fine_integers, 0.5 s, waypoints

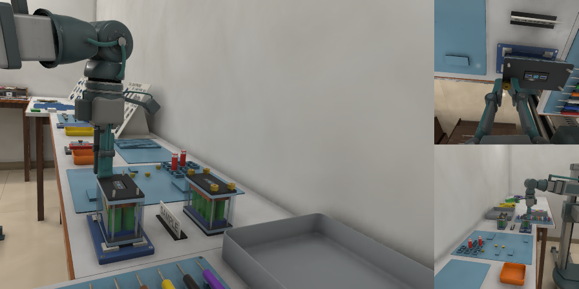R 267 -477 916, 0 0 -100, -99 -13 0, 15. Base. Camera -307 -379 1086, 84 -50 -19, -50 -86 9
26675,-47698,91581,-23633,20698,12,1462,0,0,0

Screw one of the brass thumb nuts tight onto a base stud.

26678,-47700,91648,-15107,27539,12,976,-24,-1,0
